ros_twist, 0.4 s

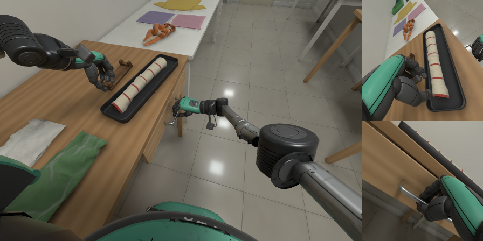R 541 137 761, 5 58 -82, 6 81 58, 0, tips 15 43 123, 21 52 126, 6 49 123, -12 52 121, -28 58 110. L 437 333 1010, 8 -1 -100, -100 0 -8, 26, tips 15 -26 124, 21 -68 125, 4 -67 125, -13 -68 122, -28 -70 109. Base. Head 11 49. Camera 118 17 1317, 57 13 -81, 20 -98 -2

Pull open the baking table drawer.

right_twist: {linear: {x: -0.003, y: -0.001, z: 0.003}, angular: {x: 0.07, y: -0.01, z: 0.01}}
right_gripper: {position: 0.000}
right_thumb: {thumb_x: 0.000, thumb_y: 0.000, thumb_z: 0.000}
right_index: {index_x: 0.000, index_y: 0.000, index_z: 0.000}
right_middle: {middle_x: 0.000, middle_y: 0.000, middle_z: 0.000}
right_ring: {ring_x: 0.000, ring_y: 0.000, ring_z: 0.000}
right_little: {little_x: 0.000, little_y: 0.000, little_z: 0.000}
left_twist: {linear: {x: 0.000, y: 0.000, z: 0.000}, angular: {x: 0.00, y: 0.00, z: 0.00}}
left_gripper: {position: 0.026}
left_thumb: {thumb_x: 0.000, thumb_y: 0.000, thumb_z: 0.000}
left_index: {index_x: 0.000, index_y: 0.000, index_z: 0.000}
left_middle: {middle_x: 0.000, middle_y: 0.000, middle_z: 0.000}
left_ring: {ring_x: 0.000, ring_y: 0.000, ring_z: 0.000}
left_little: {little_x: 0.000, little_y: 0.000, little_z: 0.000}
cmd_vel: {linear: {x: 0.000, y: 0.000}, angular: {z: 0.000}}
head: {pan: 0.00, tilt: 0.00}
